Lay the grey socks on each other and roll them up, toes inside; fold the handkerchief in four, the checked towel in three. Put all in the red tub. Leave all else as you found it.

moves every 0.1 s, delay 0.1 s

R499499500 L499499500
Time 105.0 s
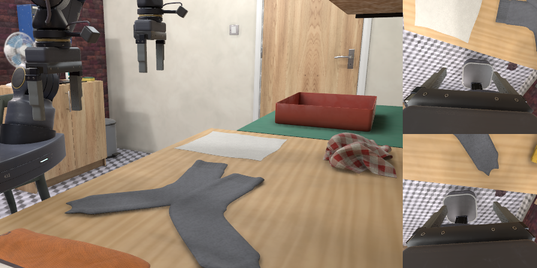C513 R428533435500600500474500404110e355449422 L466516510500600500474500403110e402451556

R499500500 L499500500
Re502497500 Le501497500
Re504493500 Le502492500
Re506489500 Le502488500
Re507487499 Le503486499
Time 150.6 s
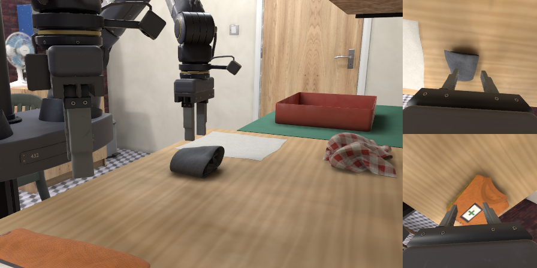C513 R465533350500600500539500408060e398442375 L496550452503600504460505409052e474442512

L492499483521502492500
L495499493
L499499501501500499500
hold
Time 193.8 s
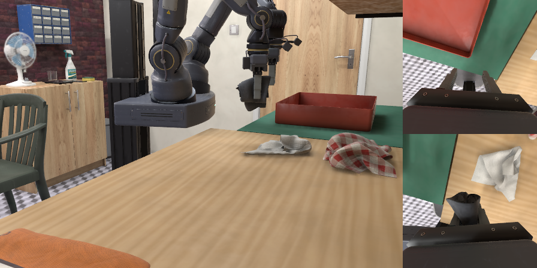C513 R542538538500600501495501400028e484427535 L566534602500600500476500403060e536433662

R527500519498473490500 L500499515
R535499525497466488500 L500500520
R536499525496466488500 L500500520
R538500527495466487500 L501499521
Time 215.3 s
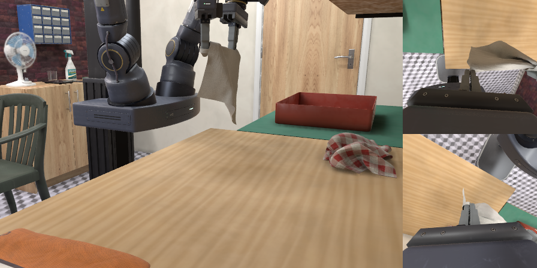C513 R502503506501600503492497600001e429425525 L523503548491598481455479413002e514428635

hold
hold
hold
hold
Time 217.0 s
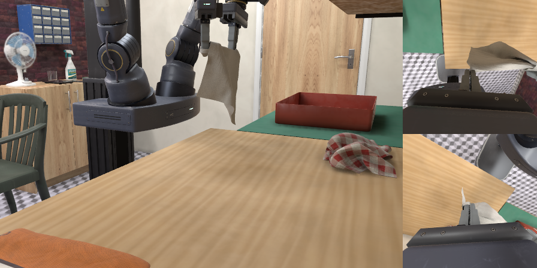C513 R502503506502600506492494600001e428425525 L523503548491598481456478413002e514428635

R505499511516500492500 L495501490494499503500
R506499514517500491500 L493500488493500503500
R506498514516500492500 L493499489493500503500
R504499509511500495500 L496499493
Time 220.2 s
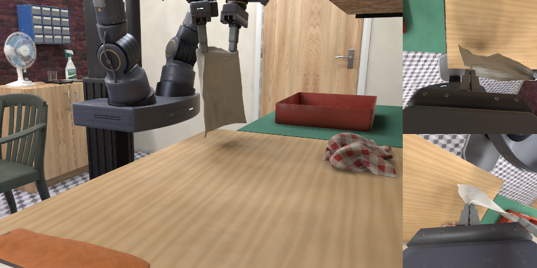C513 R501503504511597522496478598002e427425525 L524503549492598484456482412002e514428634

R499500502
hold
hold
hold
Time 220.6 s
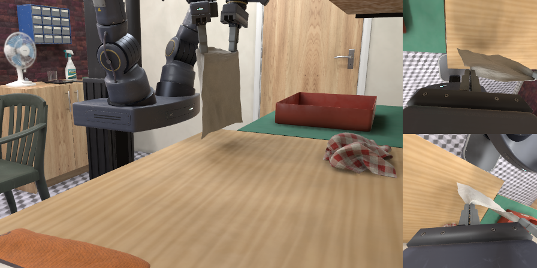C513 R501503504511597522496478598002e427425525 L524503549492598484456482412002e514428634

hold
R499500500 L500500502
R498500499 L501500503
R497499497 L501499505
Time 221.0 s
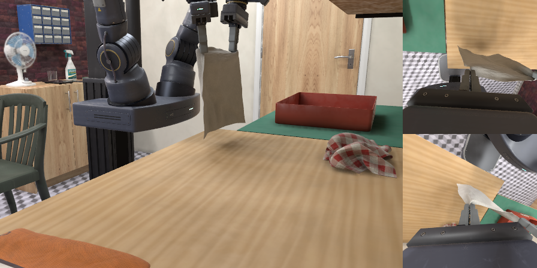C513 R501503504511597522496478598002e427425525 L524503550492598484456482412002e514428634

R497499496 L501499506
R500499502 L499500500
L499500499
hold
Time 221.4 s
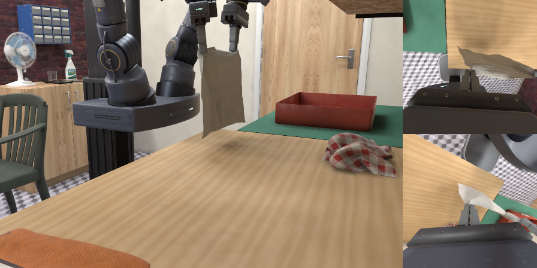C513 R501503504511597522497478597002e427425525 L524503550492598484456482412002e514428635

hold
hold
hold
hold
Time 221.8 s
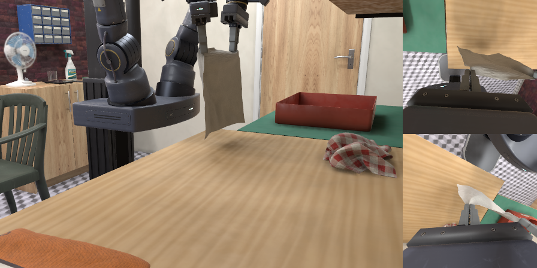C513 R501503504511597522496478598002e427425525 L524503550492598484456482412002e514428634

hold
hold
hold
hold
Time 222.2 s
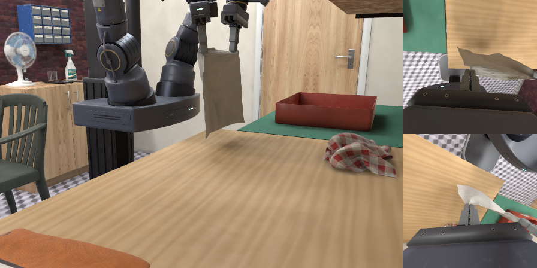C513 R501503504511597522496478598002e427425525 L524503550492598484456482412002e514428634

hold
hold
R503515499 L504515498
R509530497 L509530495
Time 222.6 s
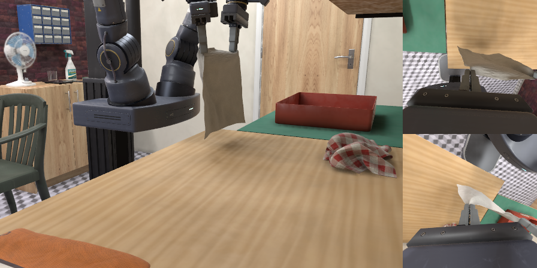C513 R501503504511597522496478598002e427425525 L524503550492598484456482412002e514428634

R517537493 L516537492
R523532490 L522533489500500499500
R527529488499500500500 L527529487
R529527486 L530527487
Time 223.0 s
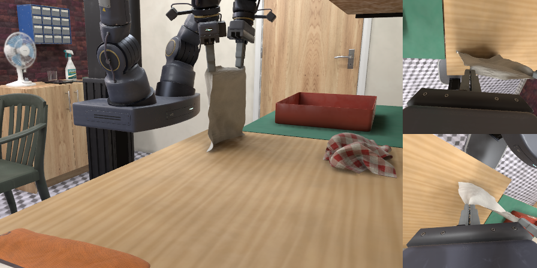C513 R508517501511597522496478597002e439426520 L531517546492599485456483412002e519432627

R531526486 L532526486
R532524485 L532524486
R532521485 L532521486
R533519485 L532520485
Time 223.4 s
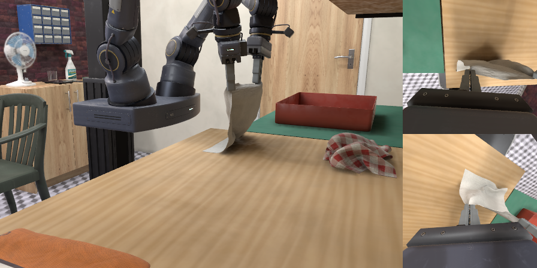C513 R521528494510597522496479598002e455432514 L544528540492599485456483412002e527439618

R533518485 L532519485
R532518486 L532518486
R532517486 L533517486
R529516486 L531515487
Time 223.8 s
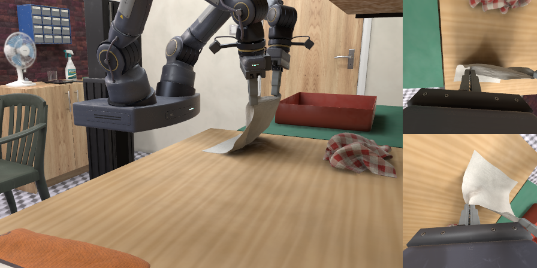C513 R535537487510597522496479598002e470441509 L557536533492599485456483412002e534449609

R518510491 L518509492
L506503497
hold
hold
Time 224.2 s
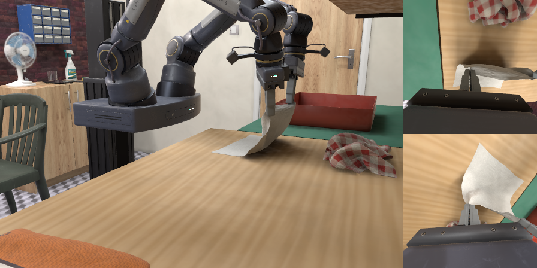C513 R543541483510597522496479598002e477448507 L566541528493599485456483412002e538457604

hold
R500499501
R499500502 L498500503500501500500
R491508510498503501500 L493508510501503500500
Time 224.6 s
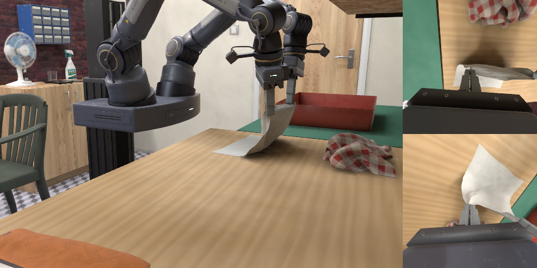C513 R543541483511597521496479598002e477448507 L566541528493599485456483412002e538457604

R483517519496506502500 L488517517503506499500
R477523524495506502500 L483523522504506498500
R474524522495505503500 L478525521504504498500
R472525519495503503500 L474525519504502497500
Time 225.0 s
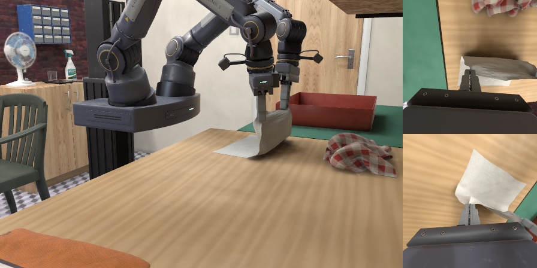C513 R538548489510598517503483599002e476444510 L562547534493599488450487414002e537455606

R471525518494501503500e500495507 L472525518504501497500
R473523516494500503500 L473523516504501498500e495497496
R474522515495500503500 L475523516504500498500
R477520514495500503500 L477521514504500498500
